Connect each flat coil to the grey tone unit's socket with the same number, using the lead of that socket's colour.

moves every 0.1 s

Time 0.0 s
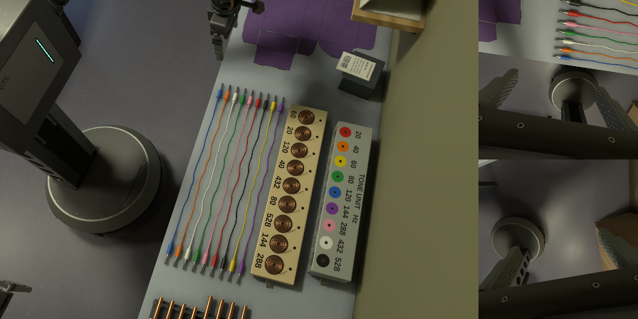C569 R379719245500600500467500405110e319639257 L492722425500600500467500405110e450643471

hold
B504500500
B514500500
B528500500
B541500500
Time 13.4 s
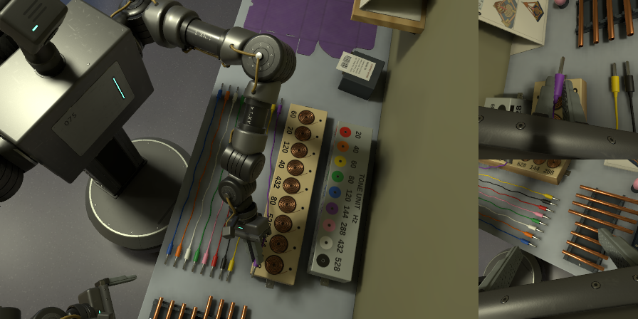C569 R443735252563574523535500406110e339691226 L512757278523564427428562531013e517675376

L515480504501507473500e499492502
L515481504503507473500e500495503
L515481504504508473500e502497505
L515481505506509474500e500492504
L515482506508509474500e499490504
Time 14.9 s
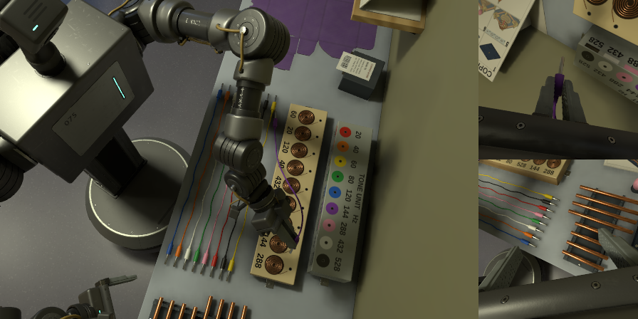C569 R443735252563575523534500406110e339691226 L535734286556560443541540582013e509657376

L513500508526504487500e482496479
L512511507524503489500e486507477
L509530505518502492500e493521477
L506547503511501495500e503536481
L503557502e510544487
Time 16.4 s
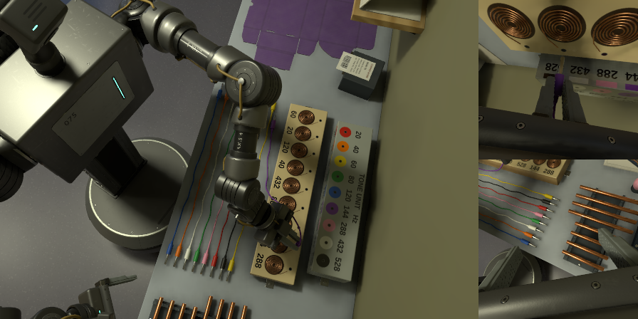C569 R443735252563574523535500406110e339691226 L540762289565567463549500587013e508679363

L499510500
L499514500
L500515500
L500515500
L500515500
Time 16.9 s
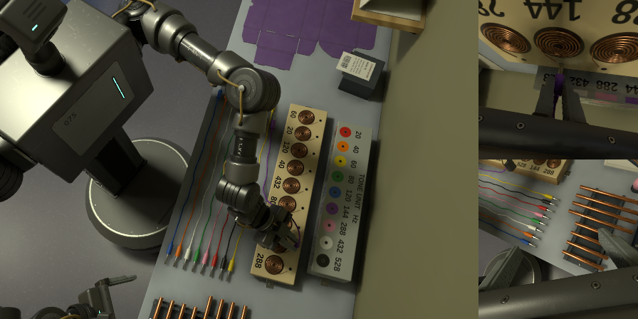C569 R443735252563574523535500406110e339691226 L540768289565566463549500587013e508684362

L500512500500501501500
L500508500
hold
hold
L500514500
L500521500501500502500e504520501
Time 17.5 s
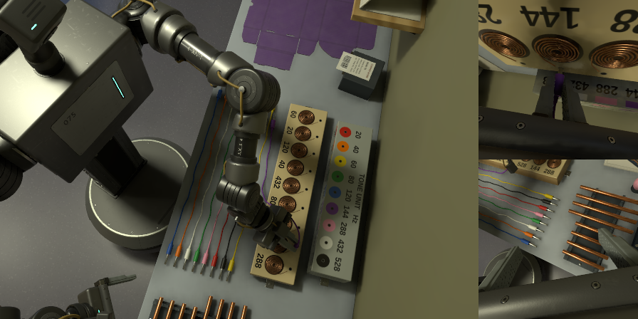C569 R443735252563574523535500406110e339691226 L540770289565566462550500587013e509685362

L500521500e505521502
hold
L500512500
hold
hold
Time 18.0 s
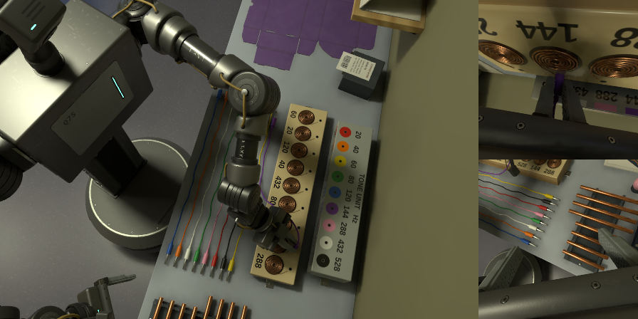C569 R443735252563574523535500406110e339691226 L540772289566565462550500587013e510690363

L500514500
L500516500
hold
L500515500
L500507500
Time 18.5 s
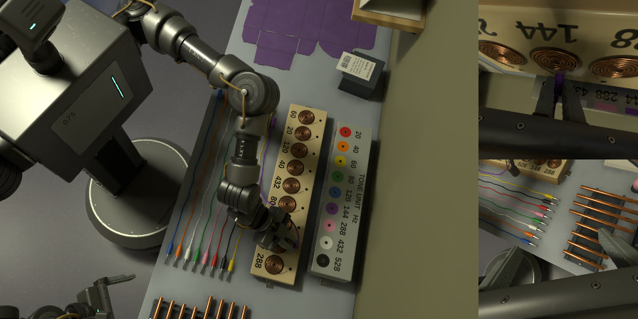C569 R443735252563574523535500406110e339691226 L540772289566565462549501587013e510690363

L500500500
L500498501
L500498501500500501500
L499498501500500500500
hold
hold
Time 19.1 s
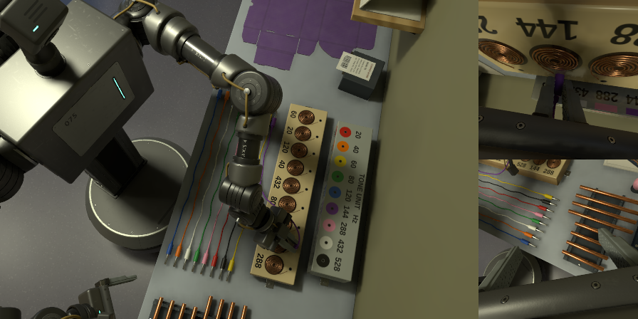C569 R443735252563575523534500406110e339691226 L540772289564567463550501587013e510689363

L499499500500500500510
hold
L499500501
L498499502
L492488505
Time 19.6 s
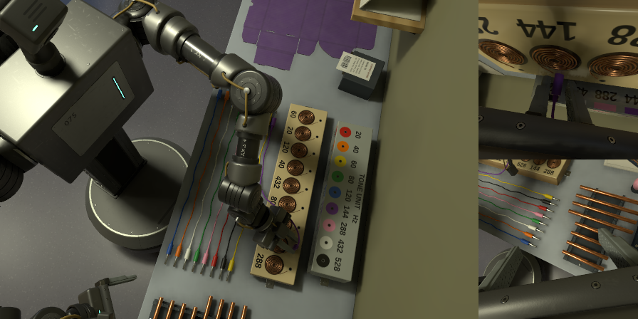C569 R443735252563574523535500406110e339691226 L539772289564567463550501587023e510689363

L484473509
L481457512
L482447513499499501500e498459509
L486444520494494505500e503456520
L490449528489490510500
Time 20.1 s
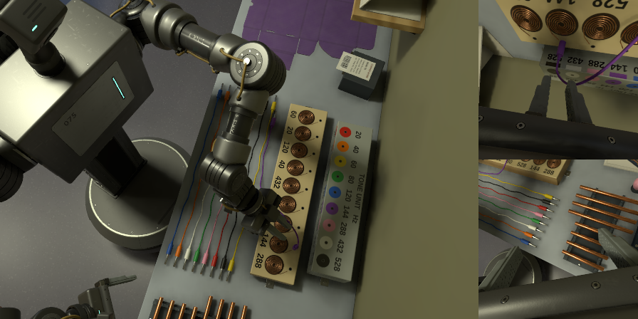C569 R443735252563574523535500406110e339691226 L531751295564567462548505588023e511673368

L495460534484486514500e515469539
L499471535482484516500e514471541
L500481535482483517500e514479542
L500485535482483518500e516487545
L499488534483483518500
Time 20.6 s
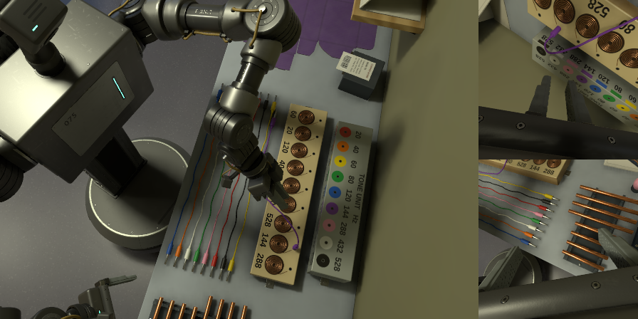C569 R443735252563574523535500406110e339691226 L530737312556571457518540590023e518660389

L500489535484483518500
L500491535485483519500
L500492535485483520500
L499494534486483521500
L498496533487483521500
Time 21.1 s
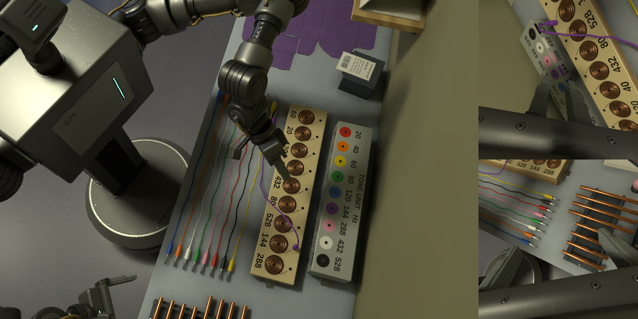C569 R443735252563574523535500406110e339691226 L530733331543576452471562572023e525661413

L498497533488483521500
L499498532489483521500
L499499532489484522500
L499500532489484523500
L498501532489484523500
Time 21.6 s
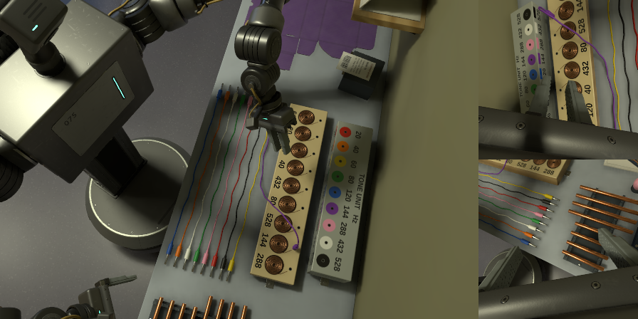C569 R443735252563574523535500406110e339691226 L529732347528580447430555546023e527668439

L498502532490484523500
L498502531491485523500
L498503531491485524500
L498503531491485524500
L498505532491486524500
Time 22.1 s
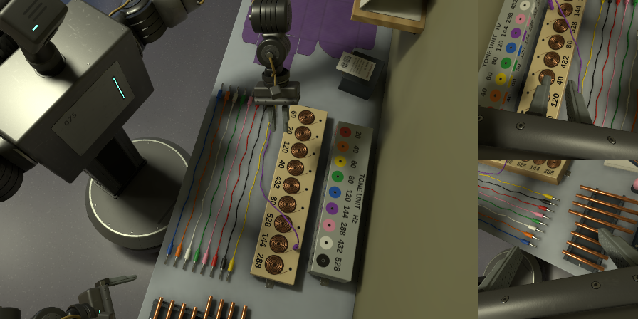C569 R443735252563574523535500406110e339691226 L528733363511579439405525516023e522678464

L499505532491486524500
L499505530492487523500
L499503519495491515500
hold
L500500500
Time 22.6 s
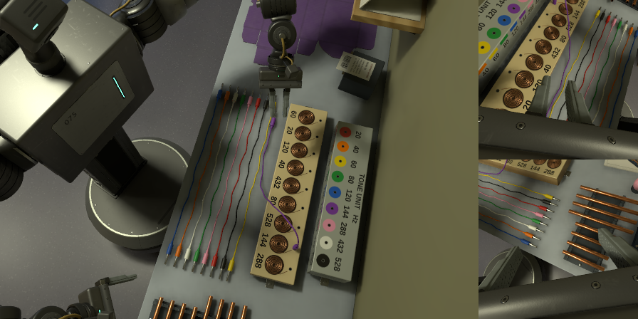C569 R443735252563575523535500406110e339691226 L528735373500574433400500500023e515687480

L500500499500500500500
hold
B500500504
B500500516
B500500534
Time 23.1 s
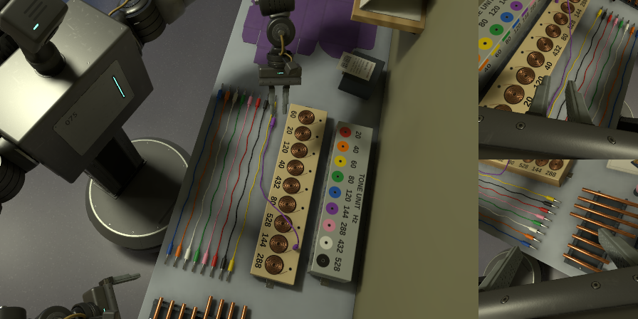C569 R447735254562574525537500407110e342691225 L528735377503574433400500496023e513687482

R501500501 L501500502 B500500549
R502500502 B500500559
B500500564
B500500564
B500500558
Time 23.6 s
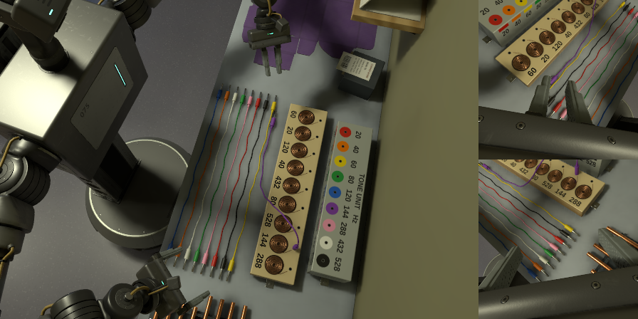C569 R475735272554575538558500418110e378691219 L525735410518574435404500474023e487687508

B500500547
B500500534
B500500516
R499500498 L500500498
hold
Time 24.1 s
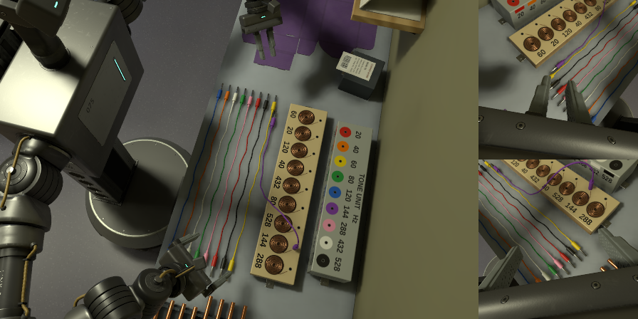C569 R484735279551575543564500423110e395691219 L522735421523574437406500466023e473687518

hold
hold
R500499501
hold
hold
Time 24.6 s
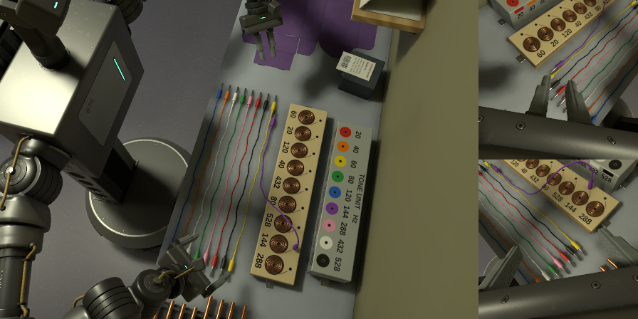C569 R484735279551575543564500423110e395691219 L522735421523574437406500466023e473687517

R510506524499496501460
R520512549498492502460
R526515565497490502460
R527515566497490502460e572496522
R526515564497489502460
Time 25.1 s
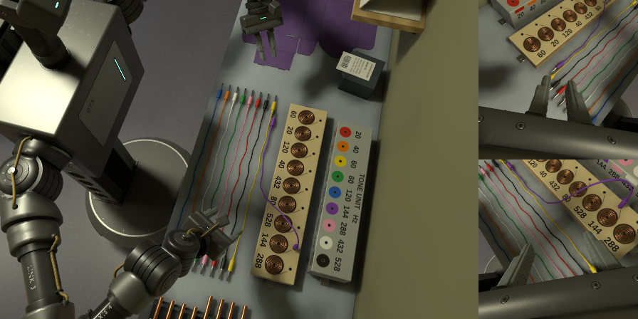C569 R494741304543578546574499433064e419690225 L522735421523574437406500466023e473687517

R524515562497489502460
R524515562497490501465
R525515563497490501500
R526515564497490502500e559500551
R525515563497490502500e553498554
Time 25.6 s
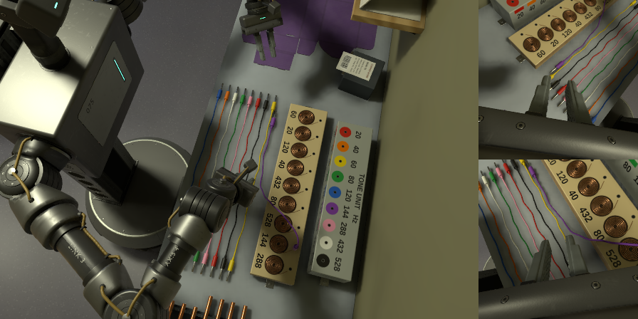C569 R507749336531582549585499448022e452691246 L522735421523574437406500466023e473687517

R525514562497490501500
R525514561497490501500
R526514562497490502500
R525515561497490502500
R525518562497490501500
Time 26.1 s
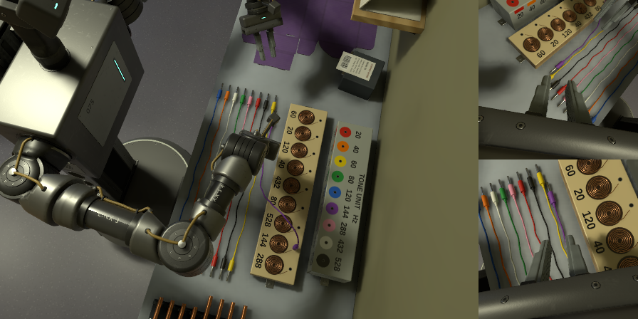C569 R520757367519585549593500464022e474692277 L522735421523574437406500466023e473687517

R524521560498491501500e522505569
R522528557498493501500
R519532550498496500500
R511523532499498500500
R505509511
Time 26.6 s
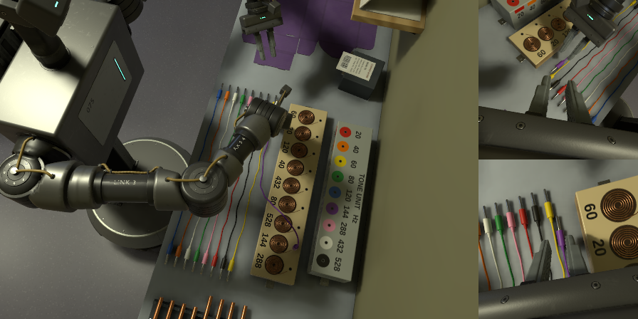C569 R528769391513587548596500473022e481698309 L522735421523574437406500466023e473687517

R502501499
hold
hold
R502510503506501498500
R503520505512501496500
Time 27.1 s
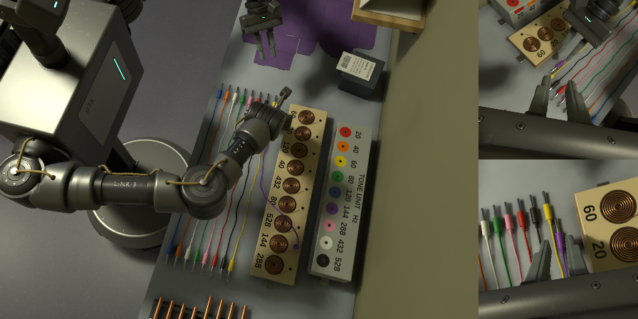C569 R529772391515584552596500472022e481700308 L522735421523574437406500466023e473687517

R504526505515501495500
R504524504514501496500
R503521503509500497500
R502516502
R502509501
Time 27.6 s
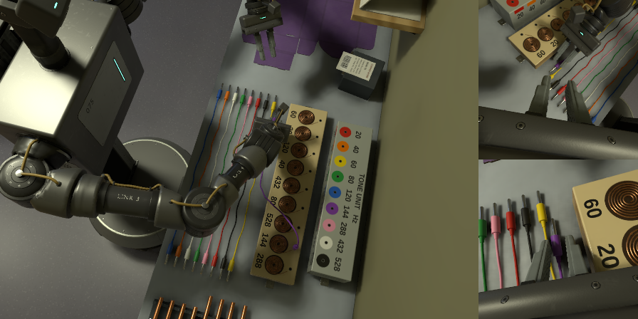C569 R530782393519574564596499472022e479715301 L522735421523574437406500466023e473687517

R503505499
R503505498
R501506499
R500506499
hold
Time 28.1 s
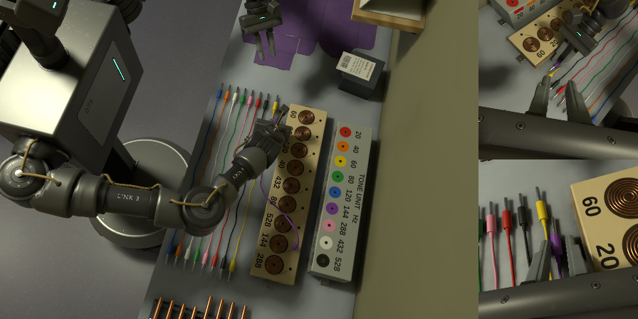C569 R531783393519574565596499472022e478717301 L522735421523574437406500466023e473687518

hold
hold
R500505499499501500478
hold
R500505500499500500500
hold
